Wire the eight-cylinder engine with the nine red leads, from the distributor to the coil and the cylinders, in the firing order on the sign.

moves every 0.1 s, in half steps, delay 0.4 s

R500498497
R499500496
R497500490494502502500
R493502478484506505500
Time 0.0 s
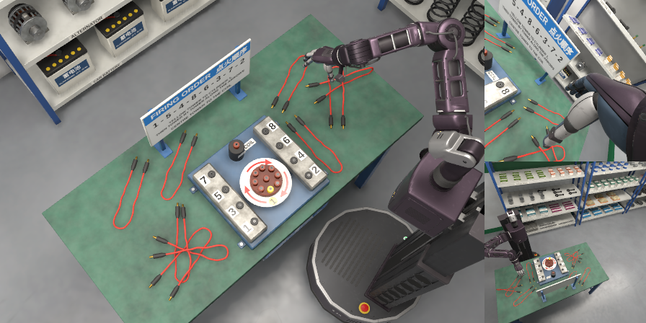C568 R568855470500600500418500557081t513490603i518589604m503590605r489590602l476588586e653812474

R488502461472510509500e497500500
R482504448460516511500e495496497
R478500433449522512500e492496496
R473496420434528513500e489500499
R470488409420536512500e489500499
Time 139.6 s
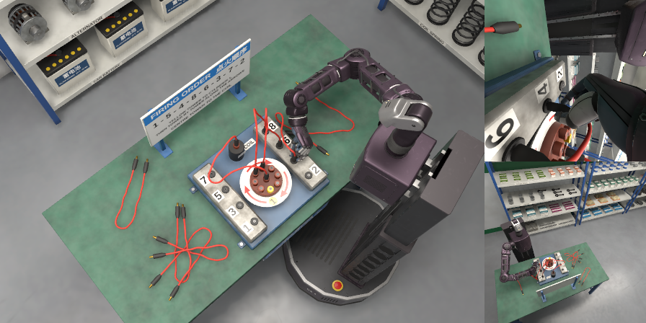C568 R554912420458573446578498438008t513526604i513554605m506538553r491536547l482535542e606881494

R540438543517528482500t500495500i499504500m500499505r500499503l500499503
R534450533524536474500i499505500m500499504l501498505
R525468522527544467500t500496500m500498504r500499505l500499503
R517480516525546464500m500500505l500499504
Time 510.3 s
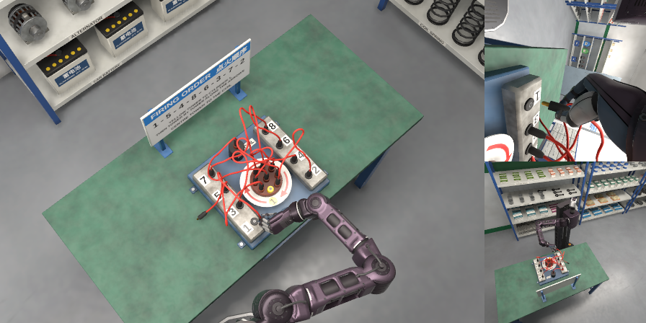C568 R522904363428557540452499413002t512529604i514550606m506537553r491536547l482535543e598862313

Rt502513495i502485494
hold
hold
R496500500i502486495
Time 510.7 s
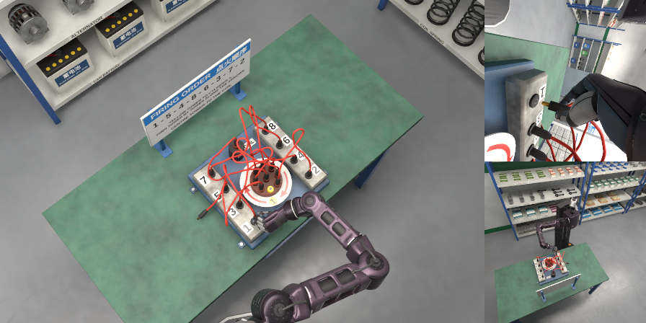C568 R520906364427556539452500412003t512529604i514550606m506538552r491536547l482535543e597864315

hold
R496500502
hold
hold
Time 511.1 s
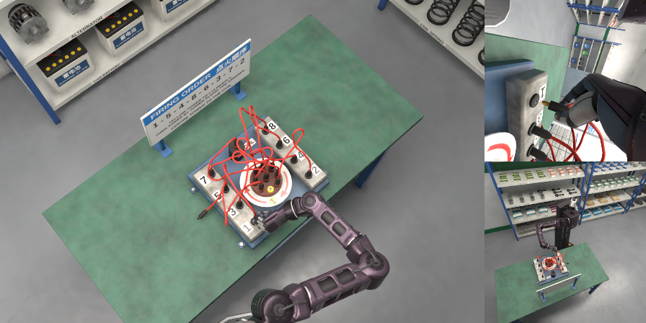C568 R520906364428557539452500412004t513527604i513550606m506538552r491536547l481535542e597864315

hold
Rt500515496
hold
hold
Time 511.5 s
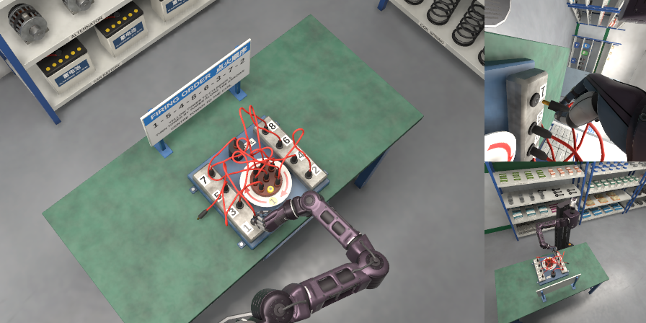C568 R520906364428557539452500412004t513528604i513550606m506538552r491536547l481535542e596864315

hold
hold
R496504498502500506500
R494508498502500510500e496530490
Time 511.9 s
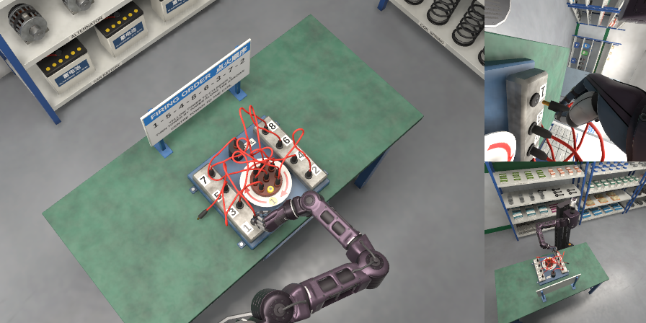C568 R520906364428557539452500412004t512528605i513550606m506538552r491536547l481535542e596864315

R494510498502500512500e492540488
R494508498500500510500e492536490
R494506498500500508500e494524494
Re496512498
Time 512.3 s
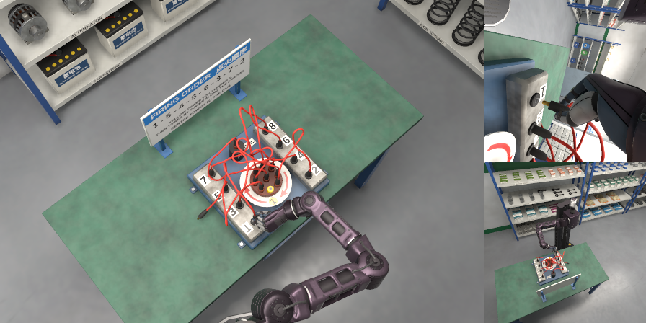C568 R519906364426554540452499412004t512528605i513550606m506538552r491536547l481535542e596866314

hold
hold
hold
R498506500
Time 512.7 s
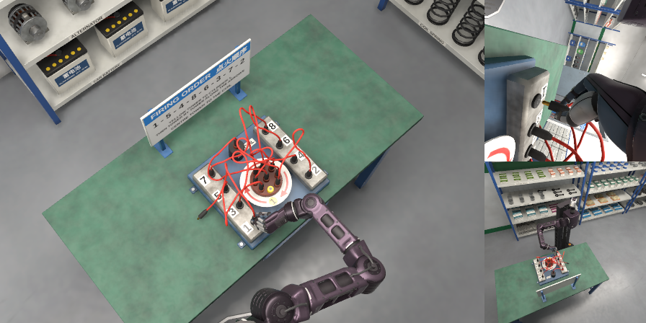C568 R519908364423550540452496412004t512528605i513550606m506538552r491536547l481535542e595871313

R498512500
R498518500
R498516500
R498510500
hold
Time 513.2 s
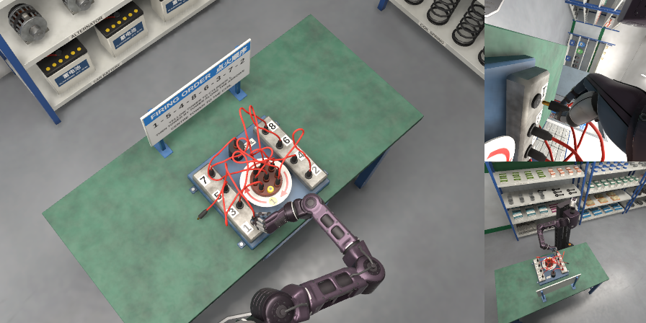C568 R519908364423550540452496412004t512528605i513550606m506538552r491536547l481535542e595871313

Rt502518494i503482493
R498502500t503520492i504479491
Rt504523490i505477489
R498502500498500494500t504526488i505474487
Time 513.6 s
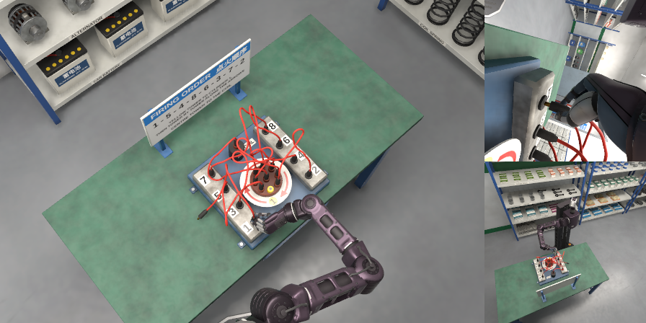C568 R519911364423550540453496412004t511528605i513550606m506538552r491536547l481535542e594872313

R498502500494500488500t505526488i506473486
R498500502488498478500t505525489i505474487
R498500502484498470500
R498504504484498470500
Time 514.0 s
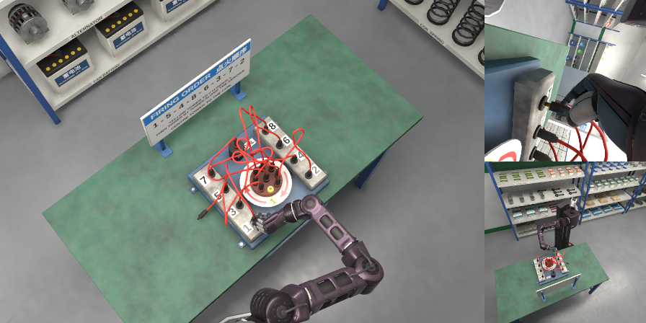C568 R519911364423550540452496412003t510529604i513550606m506538552r491536547l481535542e594872313

R500510504488500476500
R502516506492500484500t505524490i505475488
R506524506
R506526506
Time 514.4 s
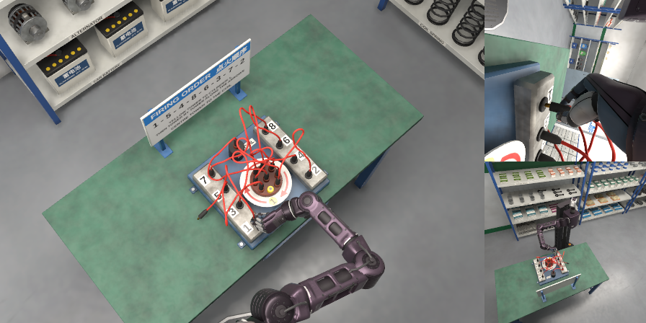C568 R519911364431563534453496412003t510529604i513550606m506538552r491536547l481535542e594865319

hold
R502514504
hold
hold
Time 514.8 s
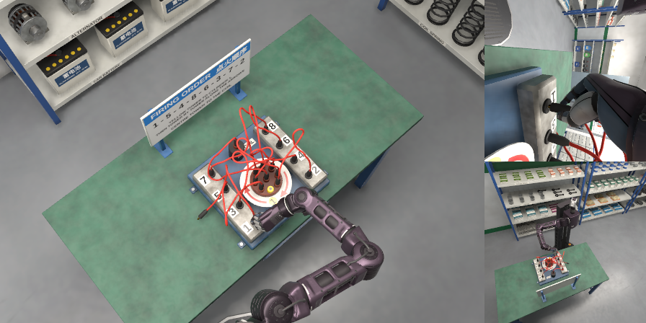C568 R519913364436570531453496412002t508530604i513551606m506538552r491536547l481535542e593863322

R498500498
R496490494
R496490494
hold
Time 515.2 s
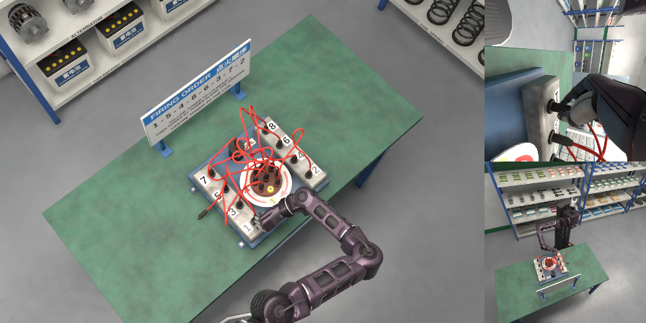C568 R520914365436570531453496412002t508530604i513552606m506538552r491536547l481535542e593863322

hold
hold
Rt504522491i504477490m500499501l500500501
Rt503512496i502488495m500501503r501499503l501498502
